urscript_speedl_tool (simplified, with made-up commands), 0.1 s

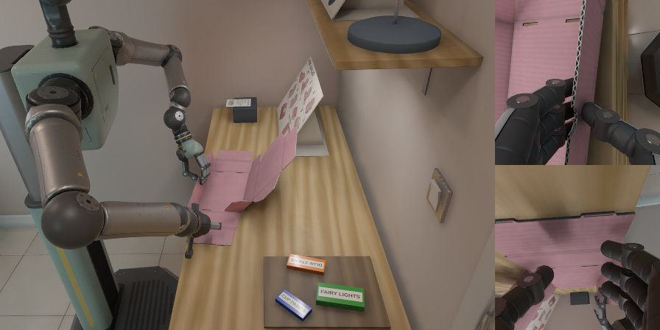R -171 859 920, 9 71 69, -99 0 13, 46, tips 0 -33 145, 23 31 146, 0 31 147, -23 31 146. L -196 851 1154, 36 84 -41, -90 43 9, 0, tips 0 11 139, 23 -3 148, 0 -2 146, -23 0 145. Base. Camera 903, -2 57 82, 100 4 0

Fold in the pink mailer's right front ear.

right: speedl(in_tool([-0.055, 0.134, 0.053, -0.02, 0.00, -0.04]), a=5)
right: rq_move(161)
right: set_thumb([0.000, 0.000, 0.000])
right: set_index([0.000, 0.000, 0.000])
right: set_middle([0.000, 0.000, 0.000])
right: set_ring([0.000, 0.000, 0.000])
left: speedl(in_tool([0.000, 0.000, 0.000, 0.00, 0.00, 0.00]), a=5)
left: rq_move(255)
left: set_thumb([0.000, 0.000, 0.000])
left: set_index([0.000, 0.000, 0.000])
left: set_middle([0.000, 0.000, 0.000])
left: set_ring([0.000, 0.000, 0.000])
set_base([0.000, 0.000, 0.00])
